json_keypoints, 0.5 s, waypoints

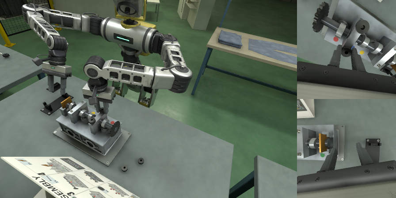R 457 -139 184, 41 9 -91, 20 -98 0, 49. L 447 110 181, -1 0 -100, 27 -96 0, 25. Base. Camera 788 447 681, -68 -27 -68, -44 89 9
{"right": {"points": [407.0, -149.1, 292.6, 449.8, -105.1, 183.8, 463.8, -172.7, 183.9]}, "left": {"points": [448.0, 109.7, 300.7, 453.4, 88.1, 180.7, 441.5, 131.2, 180.7]}, "base": [0.0, 0.0, 0.000]}

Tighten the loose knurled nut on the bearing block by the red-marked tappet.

{"right": {"points": [408.0, -149.4, 293.5, 450.3, -105.1, 184.7, 464.1, -172.7, 184.4]}, "left": {"points": [448.0, 109.6, 301.4, 438.7, 103.0, 181.5, 454.7, 115.6, 181.3]}}
